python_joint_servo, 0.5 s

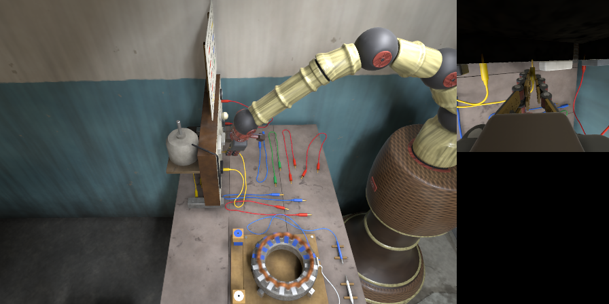R joints -3 39 22 69 -35 45 24, 790 -75 82, 19 -40 -90, 1 -91 41, 9. Torso joints 231. Base. Camera 764 782 984, 3 -68 -73, -100 -1 -3
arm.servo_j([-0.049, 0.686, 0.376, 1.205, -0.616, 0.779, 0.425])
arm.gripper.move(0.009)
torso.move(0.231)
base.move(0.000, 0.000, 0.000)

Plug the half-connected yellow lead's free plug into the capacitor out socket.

arm.servo_j([-0.048, 0.715, 0.361, 1.171, -0.611, 0.794, 0.414])
arm.gripper.move(0.000)
